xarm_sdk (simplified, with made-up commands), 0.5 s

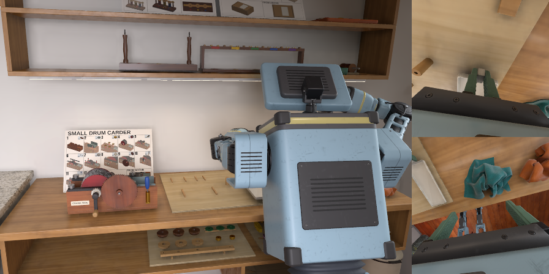R 381 -204 279, 0 0 -100, 0 -100 0, 110. L 580 68 36, -25 -2 -97, 5 -100 0, 15. Base. Camera -1038 548 654, 96 -15 -24, -15 -99 2
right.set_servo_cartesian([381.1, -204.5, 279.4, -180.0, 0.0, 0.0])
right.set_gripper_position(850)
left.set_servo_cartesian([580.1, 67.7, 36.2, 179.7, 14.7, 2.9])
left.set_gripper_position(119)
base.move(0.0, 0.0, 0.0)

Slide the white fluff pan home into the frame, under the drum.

right.set_servo_cartesian([380.7, -204.4, 279.6, -180.0, 0.0, 0.0])
left.set_servo_cartesian([559.1, 93.4, 147.0, 179.7, 14.9, 2.9])
left.set_gripper_position(0)
base.move(-0.1, 0.0, 0.0)
